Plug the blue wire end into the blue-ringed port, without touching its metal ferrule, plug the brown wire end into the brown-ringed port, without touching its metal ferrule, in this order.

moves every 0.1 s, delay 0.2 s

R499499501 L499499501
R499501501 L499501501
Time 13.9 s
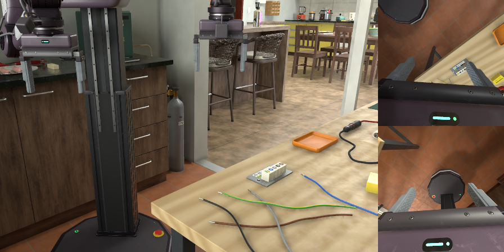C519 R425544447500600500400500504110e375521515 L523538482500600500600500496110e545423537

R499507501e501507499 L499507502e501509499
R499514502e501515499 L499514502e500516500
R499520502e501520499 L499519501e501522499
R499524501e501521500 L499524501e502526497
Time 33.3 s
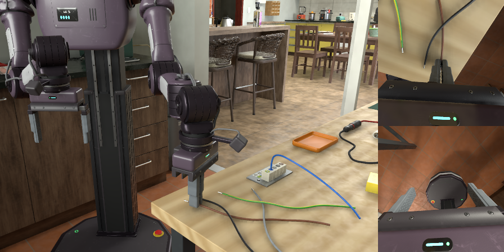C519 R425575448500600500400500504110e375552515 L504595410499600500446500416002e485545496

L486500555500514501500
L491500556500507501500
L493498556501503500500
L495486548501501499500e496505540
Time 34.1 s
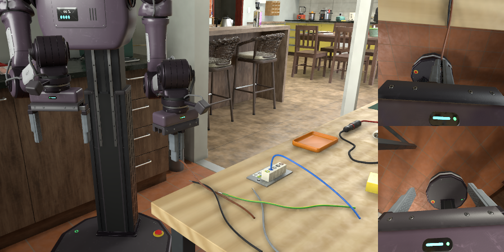C519 R425575448500600500400500504110e375552515 L495587452502600498426500433002e476558537

L540471494479499481500
L548481493476499479500
L549488493476500479500
L542494493480501482500
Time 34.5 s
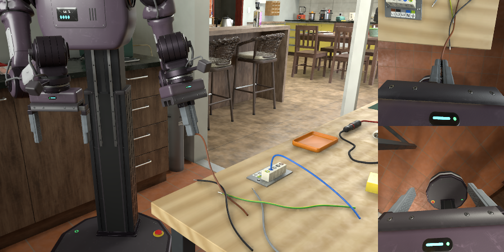C519 R425575447500600500400500504110e375552515 L508571451527592472426501432002e489557547

L534497494484501486500e579444520
L530499494485500487500e577434504
L531499494484500487500e566431486
L535499496483500485500e551440473
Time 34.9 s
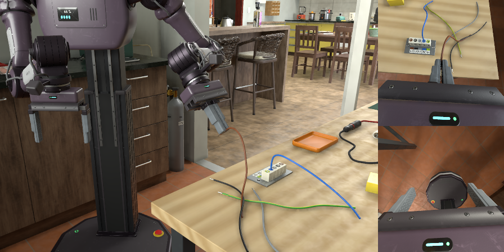C519 R425575448500600500400500504110e375552515 L526569448547571448426500433002e520539563

L538498497483500484500e531461469
L546499498480499482500e512488477
L551499500478499480500
L547506506480499481500
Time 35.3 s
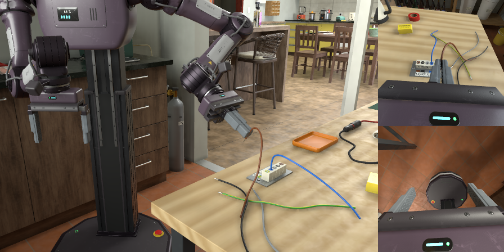C519 R425575447500600500400500504110e375552515 L541569445560544433426499433002e542515554

L537515510485499486500
L521522508491499492500
L507525504495499496500
L500520502498500499500
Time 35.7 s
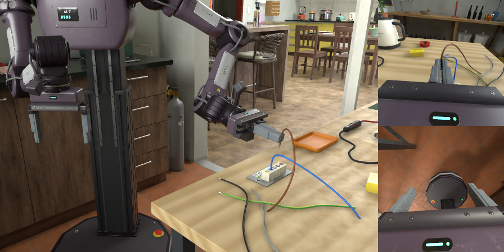C519 R425575448500600500400500504110e375552515 L560574447567510426426500433002e539521553

L499512501
L499505501
hold
hold
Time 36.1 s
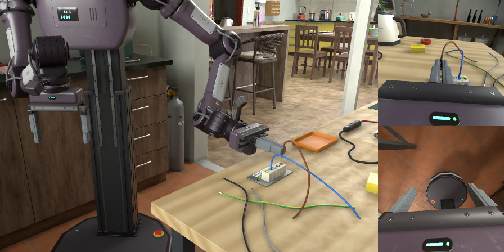C519 R425575447500600500400500504110e375552515 L561582448567507426426500433002e533529553

hold
hold
hold
L500499500
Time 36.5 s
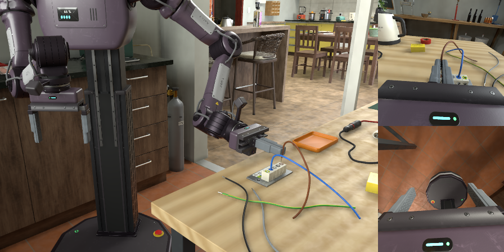C519 R425575447500600500400500504110e375552515 L561582448567507426426500433002e533530553

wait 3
L499500501
L499502501
L499502501
L499502501
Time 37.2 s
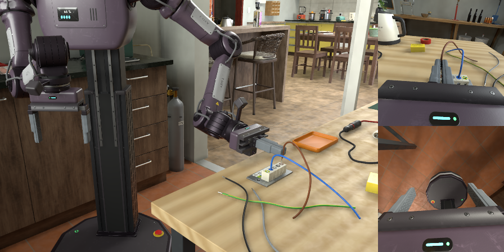C519 R425575447500600500400500504110e375552515 L561582447567507426426500433002e533530552

L499502501
L499502501
L498503502
L498504502
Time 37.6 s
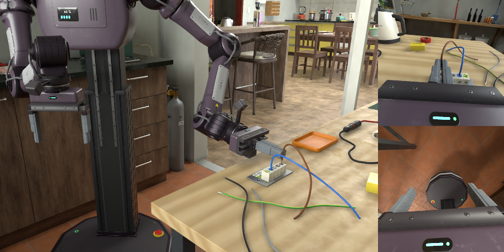C519 R425575447500600500400500504110e375552515 L561584447567507426426500433002e532531552

L498506502
L498506502
L499507502
L499508501
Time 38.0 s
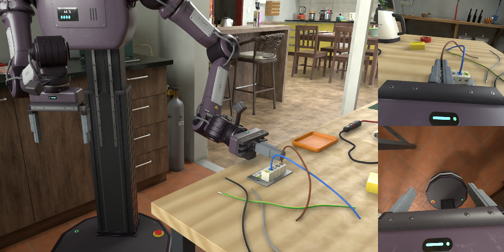C519 R425575447500600500400500504110e375552515 L561585448567506426426500433003e531532552

L499507501
L499504501
hold
hold
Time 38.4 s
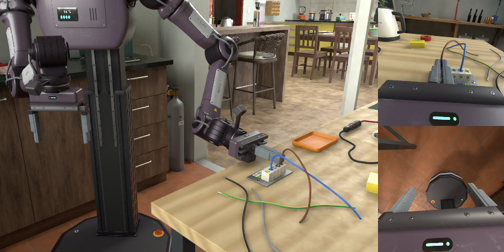C519 R425575448500600500400500504110e375552515 L561587448567506426426500433002e530534552

L499502501501500501510
L499500501
hold
hold
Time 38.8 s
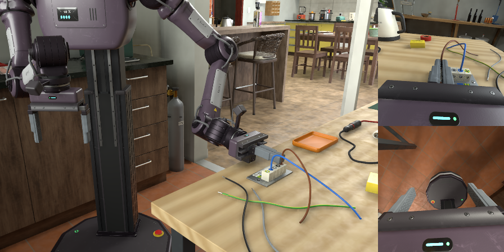C519 R425575447500600500400500504110e375552515 L561587448567506426426499433002e530534552

hold
hold
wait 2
L495498505
L492495510500500500500
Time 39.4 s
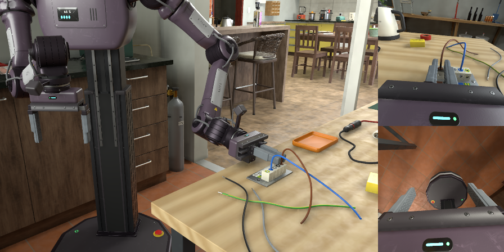C519 R425575447500600500400500504110e375552515 L561588448567507426426500433012e530533552

L490485513502502501500
L488473511504504502500
L484464502508506504500
L480462489511509507500
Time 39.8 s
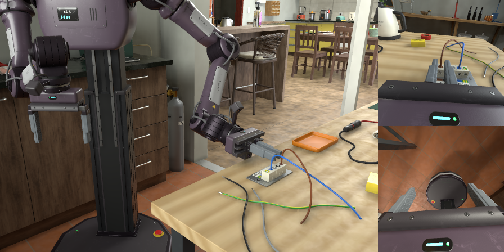C519 R425575447500600500400500504110e375552515 L558585451566509426425500434012e533530554

L472474472513511508500e531441472
L466489459514512508500
L468498453513511508500
L473504452513511508500
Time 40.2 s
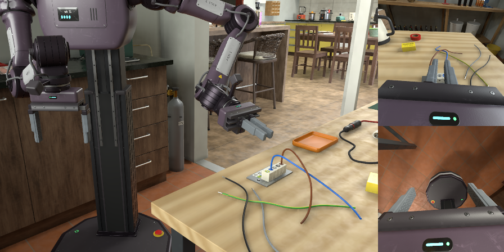C519 R425575448500600500400500504110e375552515 L550571446554527420417502444012e547506549

L479506454514512507500e501498484
L485508458515513507500e497512485
L488509463517517505500
L489509470519522504500
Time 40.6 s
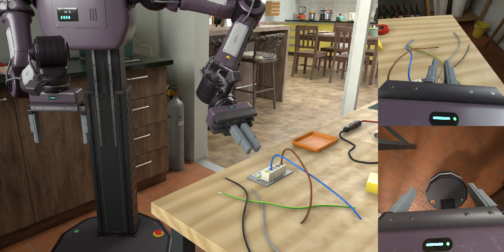C519 R425575447500600500400500504110e375552515 L538573425537548420409502460012e549501540

L491509475520524503500
L492510477521524502500e480537464
L491512480520523502500e475536454
L489515483518522502500e475520447
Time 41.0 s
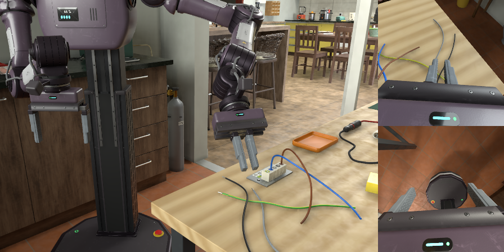C519 R425575447500600500400500504110e375552515 L534577410511570429401505489012e546510532

L492518488514518501500
L494521494509512501500
L497520500505507500500
L499513502
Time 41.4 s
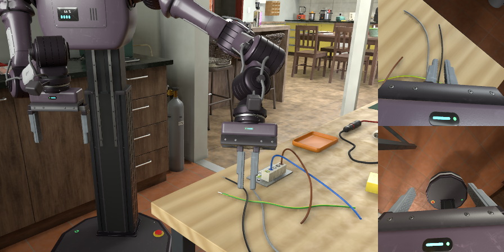C519 R425575447500600500400500504110e375552515 L531584402490586450402501522012e536519512

L500506502
hold
L499500501
hold
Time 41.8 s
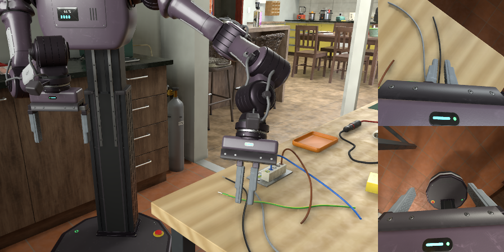C519 R425575448500600500400500504110e375552516 L530591401487588454404500528012e533520507

hold
L500501502501500500500
L500505502
L499508501
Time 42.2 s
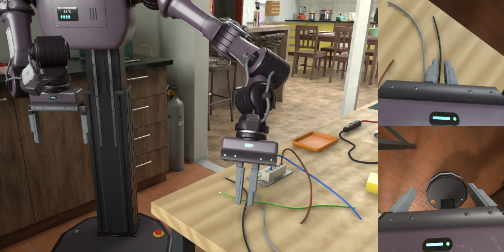C519 R425575447500600500400500504110e375552516 L530591401487588454404500528012e533521507

L499508501
L499506501
L499503501
L499501502
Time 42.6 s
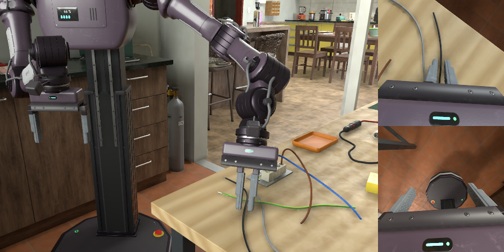C519 R425575447500600500400500504110e375552515 L531595401487588455404500528012e532521506

hold
hold
L500498501500499500487
hold
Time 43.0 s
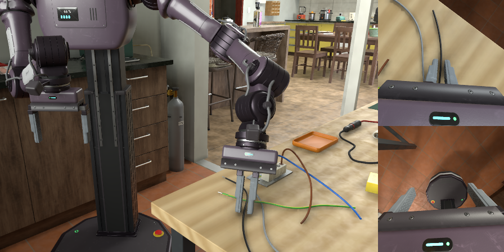C519 R425575447500600500400500504110e375552515 L530596401487588455404500528012e532522506

L499499501
hold
hold
hold
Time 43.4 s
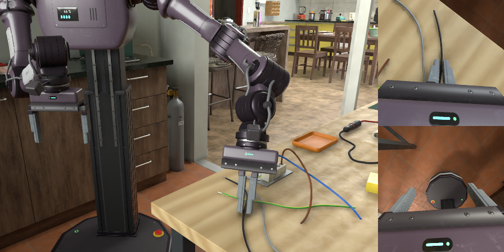C519 R425575447500600500400500504110e375552515 L531596401487588455404500527003e532522506

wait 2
L499495501
L499491501
L499485501500497500500
L498481501500493500500
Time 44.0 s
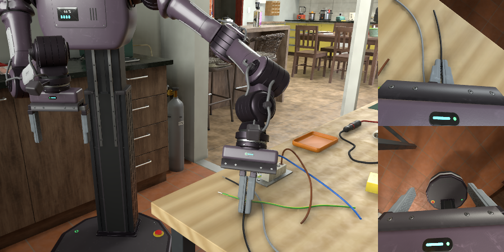C519 R425575447500600500400500504110e375552515 L531595401487588455404500527002e532522506

L495480497500486499500
L492480492500480499500
L488485486500478500500
L485492482499477500500
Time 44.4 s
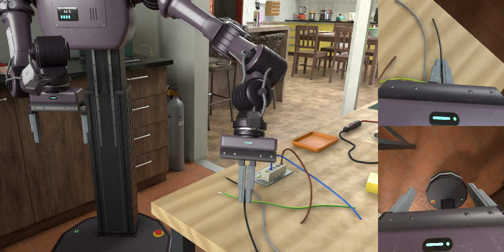C519 R425575447500600500400500504110e375552515 L530588401493589454401500516002e533521508

L486498479499476500500
L489500478499477499500e473510474
L495502476500481499500
L502506475500486500500
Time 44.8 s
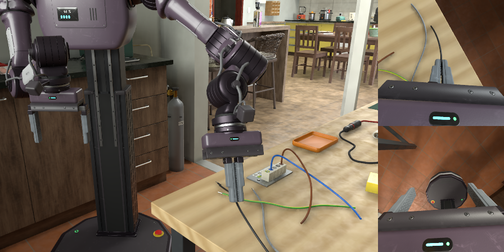C519 R425575447500600500400500504110e375552515 L525585393509588454402499480002e527524501

L507511479499492500500
L508516485
L505516493
L501514499
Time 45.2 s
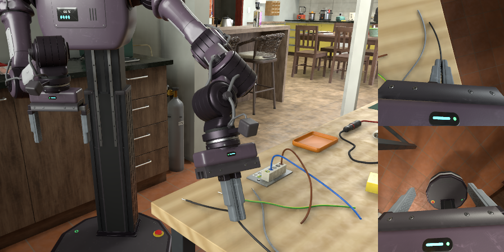C519 R425575447500600500400500504110e375552515 L525588382519589457409500459002e517524490

L500510502
L500506502
L499502502
hold
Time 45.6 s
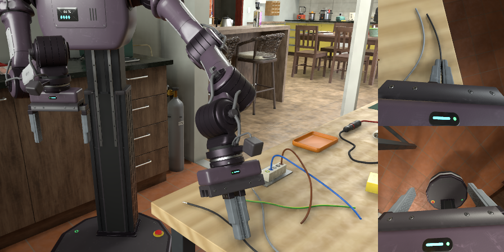C519 R425575447500600500400500504110e375552515 L527595379519588457409500459002e514523488

hold
hold
hold
hold
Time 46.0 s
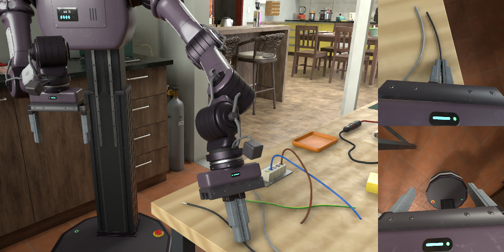C519 R425575447500600500400500504110e375552515 L527596379519588457409500459002e514524488

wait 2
L499498502500502500500
L500498502500505500500
L502498501500509500500
L504498501500512500500
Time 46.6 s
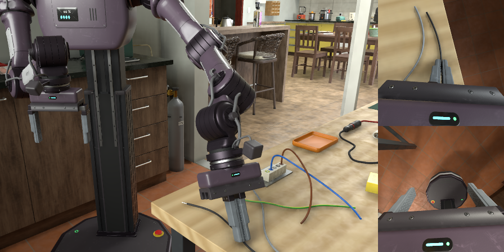C519 R425575447500600500400500504110e375552515 L527596380518588457408500460002e514524488

L503498502500510500500
L501498502500507500518
hold
hold
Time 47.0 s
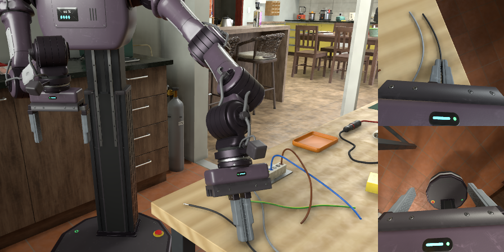C519 R425575447500600500400500504110e375552515 L528596379512588454403500474002e516522488

hold
hold
hold
hold
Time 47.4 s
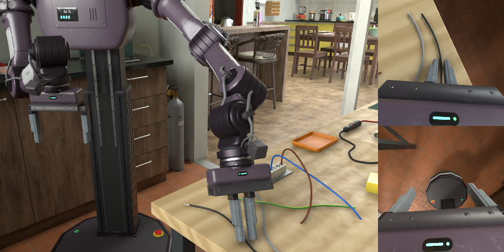C519 R425575447500600500400500504110e375552515 L528596379511588454403500477018e516521488

hold
L499494503
L498488505
L498478509
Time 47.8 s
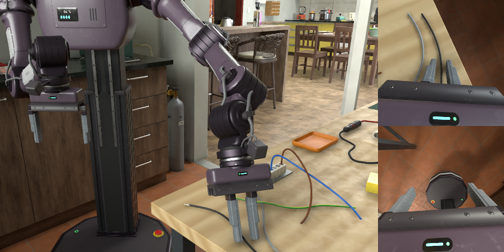C519 R425575447500600500400500504110e375552515 L528596379511588454403500477020e516521488

L497470514
L495465519
L494464523
L494467524
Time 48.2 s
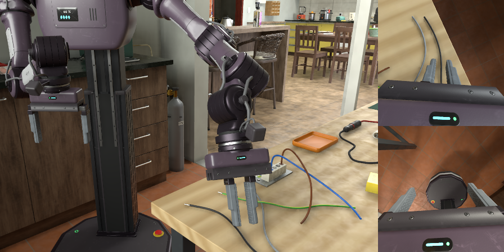C519 R425575447500600500400500504110e375552515 L528587383511588454403500477020e521521492

L495473522e508501511
L496481516
L497489510
L498494504
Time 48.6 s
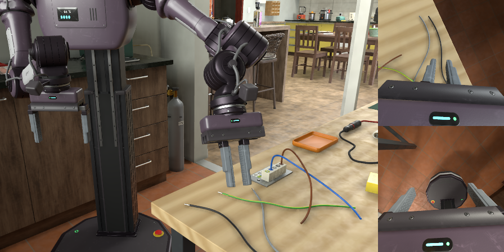C519 R425575448500600500400500504110e375552515 L526573392511588454403500477020e528521499

L499498502
hold
hold
hold
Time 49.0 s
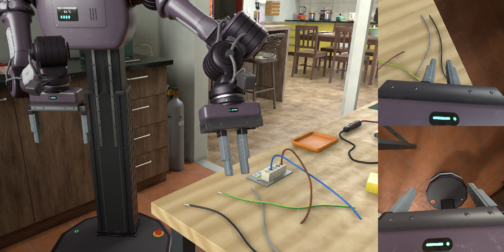C519 R425575447500600500400500504110e375552515 L525571394511588454403500477020e528521500

hold
hold
hold
hold
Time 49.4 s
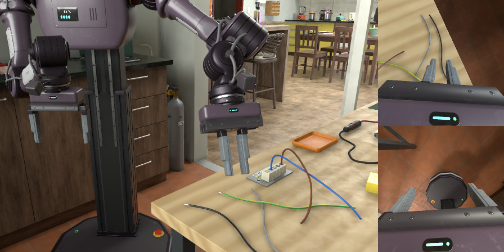C519 R425575447500600500400500504110e375552515 L525571394511588454403500477020e528521500

hold
hold
hold
hold
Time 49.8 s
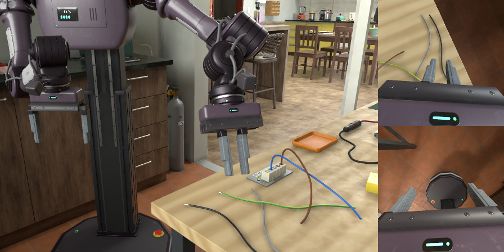C519 R425575447500600500400500504110e375552515 L525571394511588454403500477020e528521500

done
